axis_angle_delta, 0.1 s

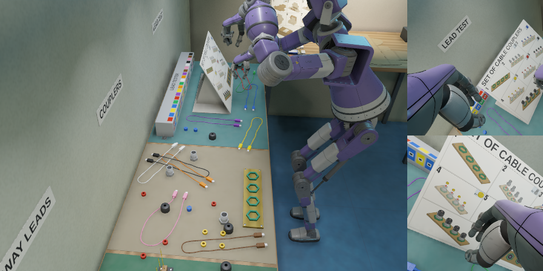R 442 -138 138, -1 1 -100, 99 -15 -1, 23, tips 15 28 124, 24 65 125, 6 66 125, -10 41 66. L 480 69 399, -1 1 -100, -88 48 1, 22, tips 15 -28 124, 23 -65 125, 6 -66 126, -10 -40 66. Base. Camera 455 1457 966, 9 -79 -60, -99 -10 -1

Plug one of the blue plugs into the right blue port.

right position: -0.3 0.2 0.2; rotation: -0.70 -0.71 -0.02 0.3; gripper: 2.3; thumb: 0.0 0.0 0.0; index: 0.0 0.0 0.0; middle: 0.0 0.0 0.0; ring: 0.0 0.0 0.0
left position: -0.4 0.3 0.2; rotation: -0.63 -0.77 0.04 0.4; gripper: 2.3; thumb: 0.0 0.0 0.0; index: 0.0 0.0 0.0; middle: 0.0 0.0 0.0; ring: 0.0 0.0 0.0
base: -0.1 0.1 0.0
